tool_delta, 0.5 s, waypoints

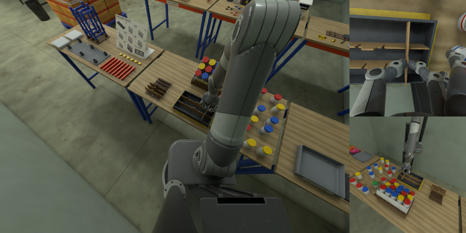R 251 771 453, 7 100 -5, 84 -8 -54, 0, tips 0 -12 175, 30 95 176, 0 8 178, -30 95 176. Base. Camera 858, 0 89 45, 100 0 0

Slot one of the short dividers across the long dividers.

R500498519500500500500t500517492i500500500m500473485r500500500 B500500500
